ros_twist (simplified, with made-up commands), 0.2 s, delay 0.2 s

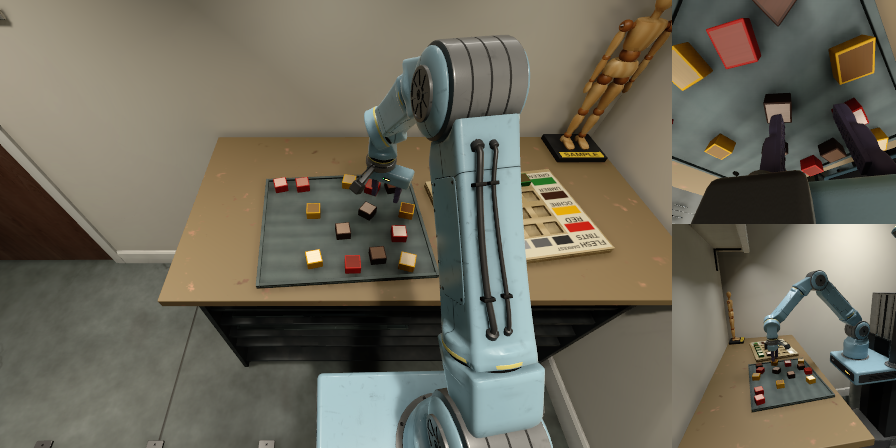R 593 67 81, 1 0 -100, -46 -89 0, 46. Base. Camera 16 183 662, 63 -1 -78, -2 -100 0

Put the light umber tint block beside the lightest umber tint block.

twist: {linear: {x: 0.000, y: 0.046, z: -0.021}, angular: {x: 0.00, y: -0.01, z: -0.21}}
gripper: {position: 0.046}
cmd_vel: {linear: {x: 0.000, y: 0.000}, angular: {z: 0.00}}
